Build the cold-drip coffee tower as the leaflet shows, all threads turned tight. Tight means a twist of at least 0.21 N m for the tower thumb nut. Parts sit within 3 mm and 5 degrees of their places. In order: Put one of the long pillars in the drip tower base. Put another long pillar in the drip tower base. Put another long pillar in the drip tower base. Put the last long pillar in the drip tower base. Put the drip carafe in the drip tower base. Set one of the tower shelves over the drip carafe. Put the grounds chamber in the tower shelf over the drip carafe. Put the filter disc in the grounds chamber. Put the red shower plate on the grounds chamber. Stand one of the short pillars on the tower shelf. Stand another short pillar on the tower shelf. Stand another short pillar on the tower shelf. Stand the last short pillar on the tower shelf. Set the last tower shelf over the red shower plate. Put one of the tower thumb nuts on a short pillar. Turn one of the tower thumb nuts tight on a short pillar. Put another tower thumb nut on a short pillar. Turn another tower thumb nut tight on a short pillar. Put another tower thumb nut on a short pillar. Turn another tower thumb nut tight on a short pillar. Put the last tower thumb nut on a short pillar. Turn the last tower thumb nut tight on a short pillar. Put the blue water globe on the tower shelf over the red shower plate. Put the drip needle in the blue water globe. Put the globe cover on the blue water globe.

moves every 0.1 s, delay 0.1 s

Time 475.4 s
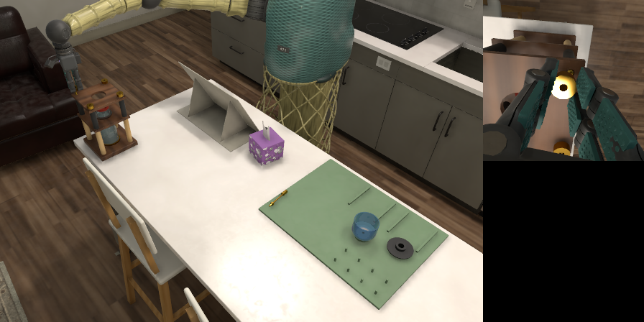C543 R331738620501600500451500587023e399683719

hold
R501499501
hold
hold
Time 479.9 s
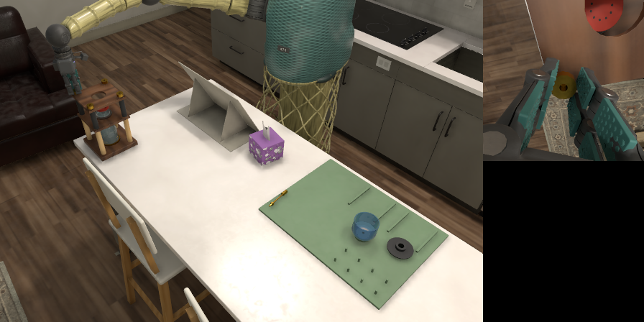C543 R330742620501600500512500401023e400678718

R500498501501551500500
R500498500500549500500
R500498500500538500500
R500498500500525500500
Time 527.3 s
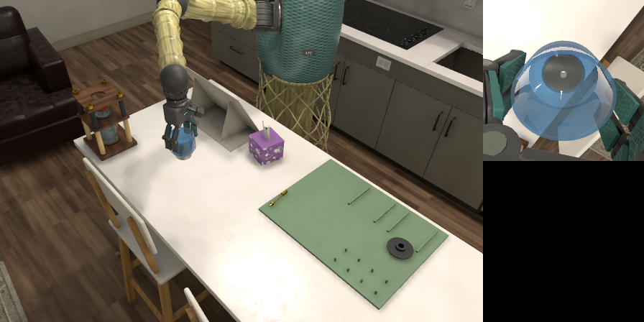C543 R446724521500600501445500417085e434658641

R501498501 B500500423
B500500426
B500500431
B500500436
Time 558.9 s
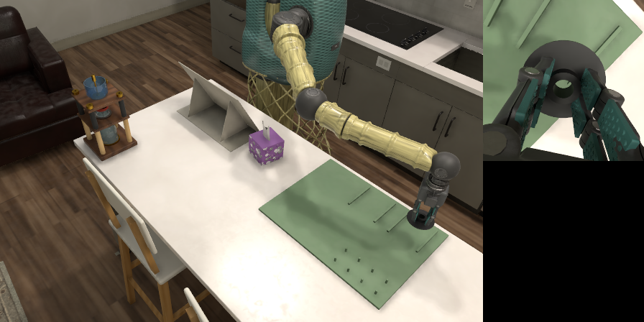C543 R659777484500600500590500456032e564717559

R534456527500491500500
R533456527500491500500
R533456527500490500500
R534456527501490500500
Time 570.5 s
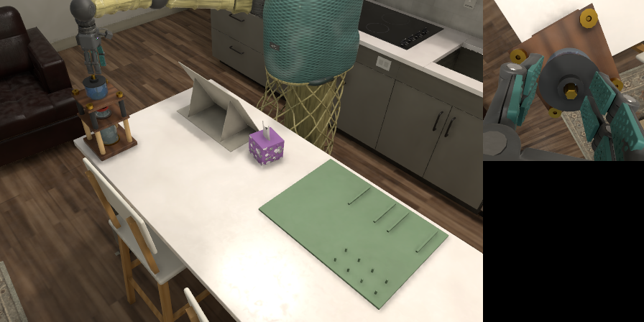C543 R360716624499600499493499400054e404688731

R538495533e492484548
R539495532
R537495530
R532496527e498493533
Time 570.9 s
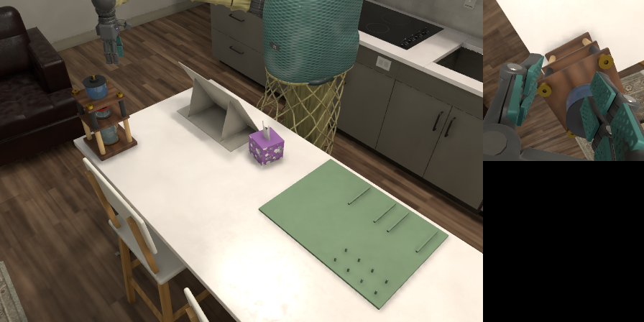C543 R376713638498600499493499400054e401682752

R524497522e501487527
R517498515
R509499507501501499500
R503500501
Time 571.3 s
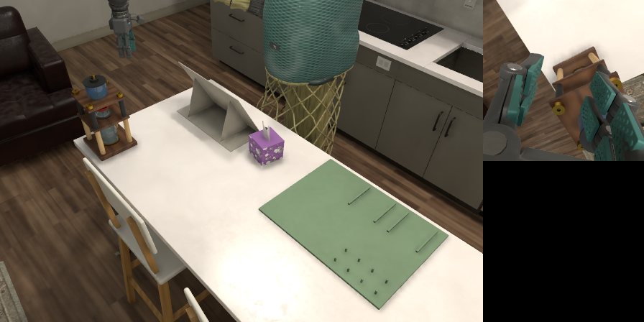C543 R385712647499600499493499400054e401678764

hold
R501500499
hold
hold
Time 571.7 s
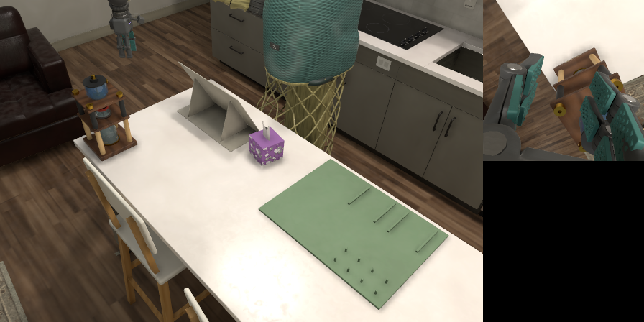C543 R385712647499600500493500400054e401678764

hold
hold
hold
hold
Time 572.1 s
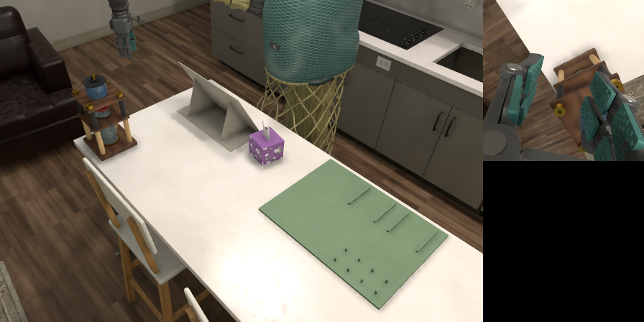C543 R385712647499600500493500400054e401678764

hold
hold
hold
hold
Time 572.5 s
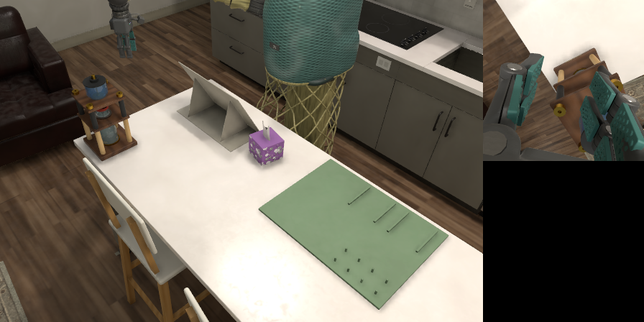C543 R385712647499600500493500400054e401678764

done
